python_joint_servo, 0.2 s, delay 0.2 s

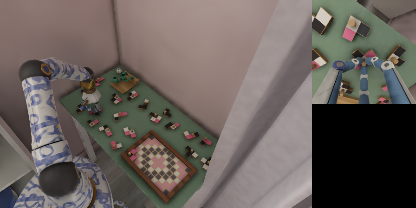R joints -21 58 -31 90 40 43 -68, 575 0 786, 0 0 -100, 76 65 0, 9, tips 0 -13 147, 11 6 147, -11 6 147. Torso joints 544. Base. Camera -230 -248 1784, 64 -7 -77, -7 -100 3
arm.servo_j([-0.362, 1.019, -0.537, 1.564, 0.692, 0.757, -1.194])
arm.gripper.move(0.009)
arm.move_thumb(0.000, -0.013, 0.147)
arm.move_index(0.011, 0.006, 0.147)
arm.move_middle(-0.011, 0.006, 0.147)
torso.move(0.544)
base.move(0.000, 0.000, 0.000)

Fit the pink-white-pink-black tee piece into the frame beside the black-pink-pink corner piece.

arm.servo_j([-0.364, 1.005, -0.542, 1.569, 0.684, 0.766, -1.192])
arm.gripper.move(0.000)
arm.move_thumb(0.000, -0.005, 0.143)
arm.move_index(0.001, 0.000, 0.141)
arm.move_middle(-0.001, 0.000, 0.141)
